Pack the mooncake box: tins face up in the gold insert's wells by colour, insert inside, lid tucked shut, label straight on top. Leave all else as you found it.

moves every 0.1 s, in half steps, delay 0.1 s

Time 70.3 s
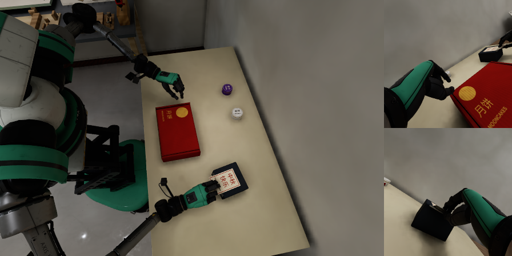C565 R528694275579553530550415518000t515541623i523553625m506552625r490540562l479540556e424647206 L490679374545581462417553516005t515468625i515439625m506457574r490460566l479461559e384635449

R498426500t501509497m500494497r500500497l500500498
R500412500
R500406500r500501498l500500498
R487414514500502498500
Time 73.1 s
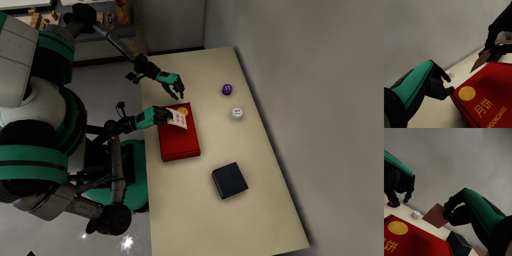C565 R481668341583553516552415511000t516541623i524552625m506551625r490542556l478542551e436678246 L490679374545581462417553516005t515468625i515439625m506457574r490460566l479461559e384635449

R515548499496494499500t499509496r500501499 L510504461503510505500
R513546498496494499500 L510504461503510505500
R506536499 L512504462502512502500
R496526499 L511508463502512500500
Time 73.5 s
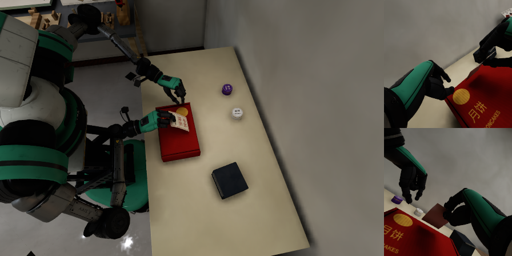C565 R484676341583553518551415515000t515540623i524552625m506551625r490543556l478542551e435678243 L492680367540583461417551522005t515468625i515439625m506457574r490460566l479461559e391636448

R490516498500500502500 L511510465500512498500
R489516496e499500496 L509510463498512498500
R487516495499500504500 L511512463498512498500
R484520497499500506500 L513512466498512498500
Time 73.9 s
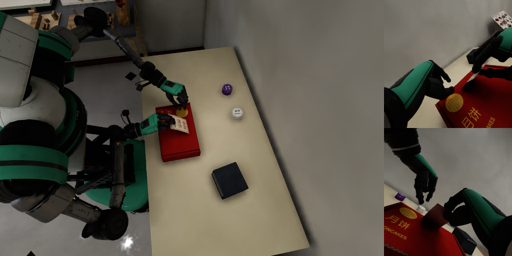C565 R483681340582554518552416515000t515540623i523552625m506551625r490543555l478542551e433678242 L494682360537583457419551529005t515468625i515439625m506457574r490460566l479461559e397637446

R482522497498500508500 L514512470498512498500
R482524497498500510500 L512512472498512500500
R486524497498500510500 L511514474496510499500
R488522498498500512500 L512516472496510497500
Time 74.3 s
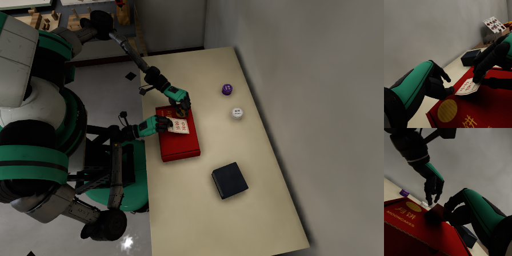C565 R479685340580558517556419516000t515540623i523552625m506551625r490543555l478542551e432679241 L496684353534582454422552535005t515468625i515439625m506457574r490460566l479461559e403639443

R492520498498500512500 L512528462
R494518499498500510500 L509536453
R496516499498500510500 L503538464
R498512500498500510500 L499530484
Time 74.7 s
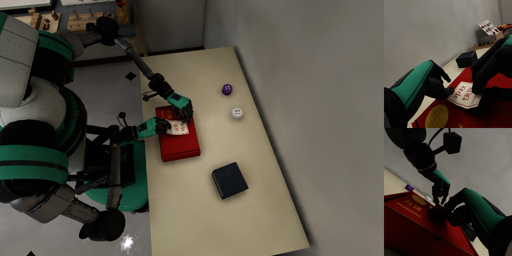C565 R477690339575564516562423517000t515540623i523552625m506551625r490543555l478542551e430680241 L499690345532581451425553538005t515468625i515439625m506457574r490460566l479461559e409645439

L496520497500500500500
L496516501
R500500500 L490512500t499506501
L482510499t498509502
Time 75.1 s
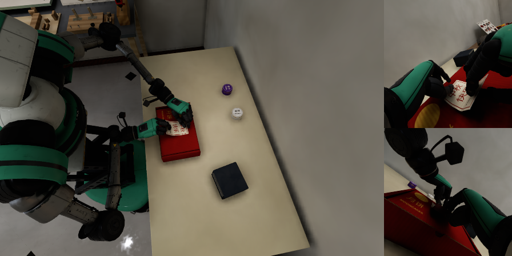C565 R477692339572567516565426518000t515540623i524552625m506551625r490543555l478542551e430680241 L498693343533581451425554538000t517461623i515439625m506457574r490460566l479461559e409649437

L472510497t498512503
L470512498t498515504
L477516502t498517504
Rt500507498i499496498m500496498 L487522504t498519504
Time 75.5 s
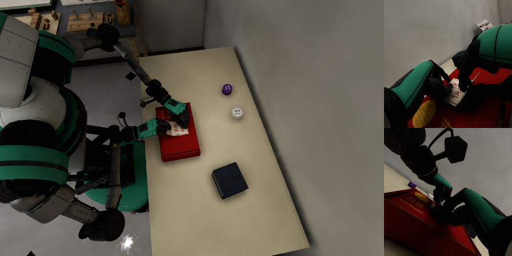C565 R477692339572567516565426518000t515540623i524552625m506551625r490543555l478542551e430680241 L494694343533581451425554538000t515459622i515439625m506457574r490460566l479461559e405651438

R502498500t500502499i500499499m500499499 L495520503t499522505
R502496500t500499500i500501500m500501500 L501518504t499525506
R504494501t500499500i500501500m500501500 L507516503t498528506
R506494501t500498500i500502500m500502500 L509518504t498530506
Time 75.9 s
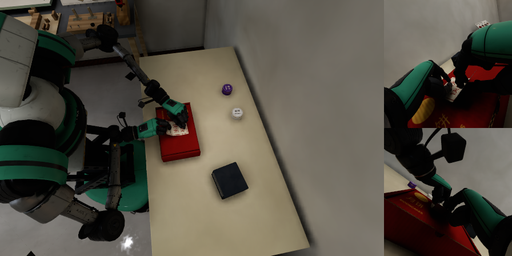C565 R477691339572567516565426518000t515539623i524552625m507552625r490543555l478542551e430680241 L493695343533580450425555538000t516456621i515439625m506457574r490460566l479461559e404652438

R506494501t500497500i500503500m500503500 L511520504t497531505
R504494501t500493500i500508500m500508500r500499502l500499501 L513520505t495532505
R500496498t500485501i500513501m500514501 L513522505t493533504
R494496497t500484501r500499505l501498505e505496497 L513524505t491533504
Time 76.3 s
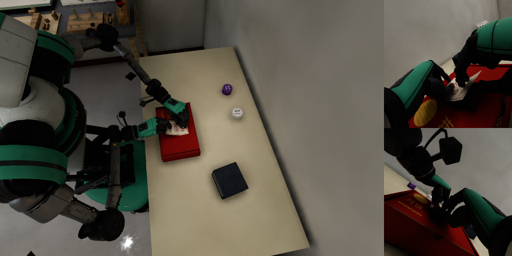C565 R477690339572567516565426518005t515536623i524556625m507555625r490543556l478542551e430680241 L495694344533580450425555538000t520462622i515439625m506457574r490460566l479461559e405651438

R485496495t500486500m500507500r500499504l500499503 L514526503t489532503
R474496495t499490500i500502500r500499507l501499506 L514528503t488531503
R461496492
R451492490r500499504l501499504 L511532504t486529502
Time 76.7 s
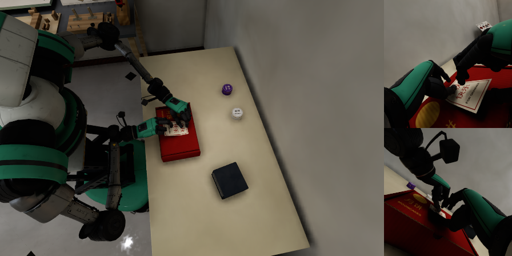C565 R476690339573567516564426518030t515522624i524567626m507567625r490541562l478540555e431680241 L497693344532580449425554538005t525467624i515439625m506457574r490460566l479461559e407649438

R460492494r500500502 Lt481527501
R486498497t500504500 Lt479526501
R506504501500500502500t500508500 Lt477525500
Rt500509500 Lt475524500
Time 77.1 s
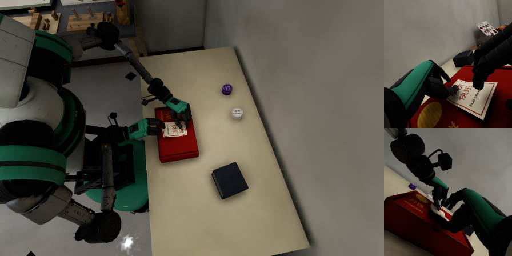C565 R469689337573567516564426518034t515517624i524567626m507567625r490540566l479539559e428681240 L497693343532580449425554538007t527470625i515439625m506457574r490460566l479461559e408649437

Lt474524500
Lt472522500
Lt469521499
R510504502 Lt470520499
